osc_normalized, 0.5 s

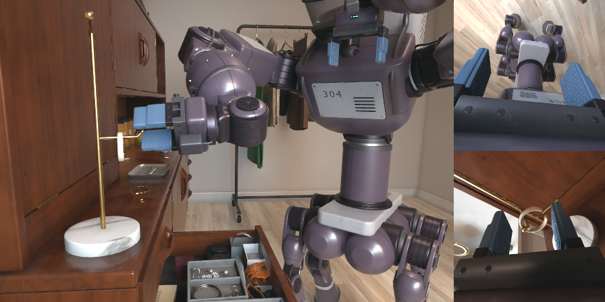R 895 -107 398, 71 -70 -7, -56 -50 -66, 54. L 452 83 543, 0 0 -100, 0 -100 0, 94. Camera 1212 339 449, -75 -64 -16, -65 76 1

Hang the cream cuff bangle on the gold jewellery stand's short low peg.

[-0.282, 0.164, 0.070, 0.005, -0.004, 0.323, -0.15, 0.000, 0.000, 0.000, 0.000, 0.000, 0.000, -1.00]
